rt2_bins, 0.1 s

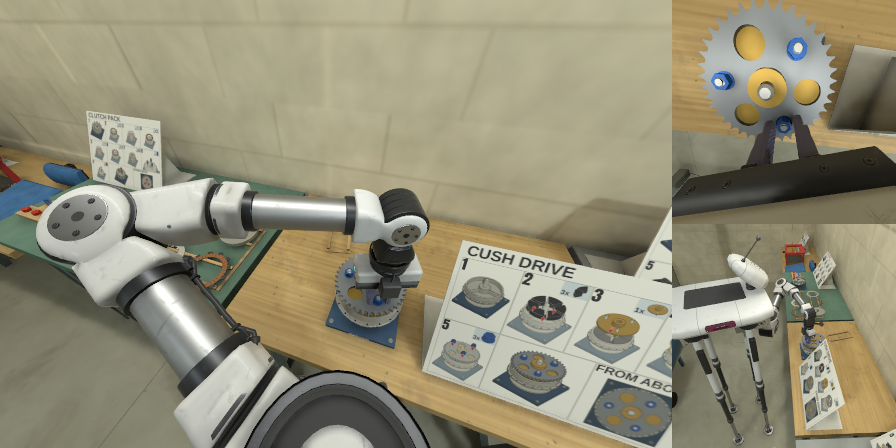R 494 -85 985, 1 0 -100, 5 -100 0, 26. Base. Camera 253 1 1416, 73 1 -68, 1 -100 0

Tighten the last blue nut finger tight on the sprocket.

0 128 128 128 128 128 128 255 128 128 128
